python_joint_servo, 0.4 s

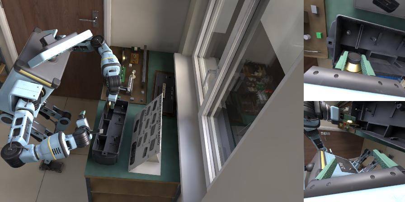R joints 110 88 -67 110 148 -81 -1, 397 -322 233, -6 85 -53, 36 -47 -80, 110. L joints 140 -6 -105 69 -67 82 66, 516 -91 134, -1 0 -100, -9 -100 0, 39. Torso joints 330. Base. Camera 624 -1205 1461, 8 66 -75, 99 3 13
right.servo_j([1.918, 1.535, -1.164, 1.913, 2.591, -1.409, -0.014])
right.gripper.move(0.110)
left.servo_j([2.443, -0.102, -1.826, 1.204, -1.166, 1.427, 1.149])
left.gripper.move(0.039)
torso.move(0.330)
base.move(0.000, 0.000, 0.000)

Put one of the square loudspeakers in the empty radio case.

left.servo_j([2.433, -0.102, -1.834, 1.211, -1.174, 1.415, 1.154])
left.gripper.move(0.031)
